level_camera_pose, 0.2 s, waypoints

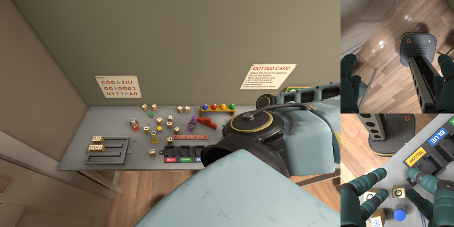R 281 521 236, -29 90 -33, -75 0 66, 28, tips 19 -23 131, 19 22 131, -19 22 131, -19 -22 131. L -346 299 -100, 0 100 0, 70 0 71, 112, tips 19 66 131, 19 -66 131, -19 -66 131, -19 66 131. Base. Head -46 50. Camera 596, 0 77 64, 100 0 0
R570630309471590467425500566028t500500500i500500500m500500500r500500500 L414575225500600500570500571112t500500500i500500500m500500500r500500500 B500500500 E500500

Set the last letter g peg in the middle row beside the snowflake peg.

R570634309471590467424500566024t500501500i500499500m500499500r500502500
